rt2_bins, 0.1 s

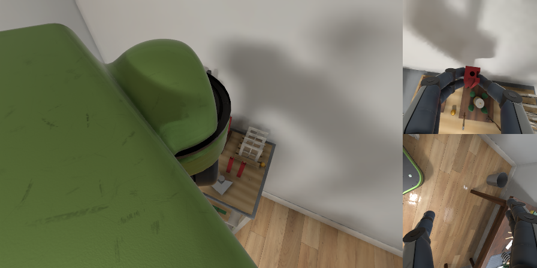R 340 -316 111, 40 -15 -90, 85 -31 43, 126, tips 0 -75 146, 12 74 147, -12 74 147. L 387 742 327, 46 49 -74, 72 -70 -2, 16, tips 0 18 145, 12 -15 146, -12 -15 146. Base. Head 68 55. Camera 59 69 998, 22 54 -82, 93 -38 0

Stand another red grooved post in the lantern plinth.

0 128 128 128 128 128 128 0 128 128 128 128 128 128 128 128 128 128 128 126 128 129 128 254 128 128 128 128 128 128 128 128 128 128 128 128 128 128
